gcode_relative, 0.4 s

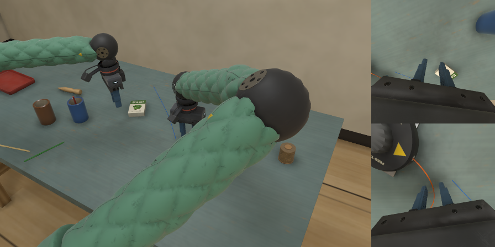R 750 -375 30, 0 0 -100, 10 100 0, 30. L 780 -103 129, 0 0 -100, 76 65 -1, 30. Camera -53 -599 742, 76 22 -62, 24 -97 -5

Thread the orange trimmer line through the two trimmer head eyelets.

T1 G91 G1 X28.2 Y-6.2 Z-4.6 A0.1 B0.2 C-13.2 S29.9
T2 G91 G1 X0.0 Y0.1 Z0.0
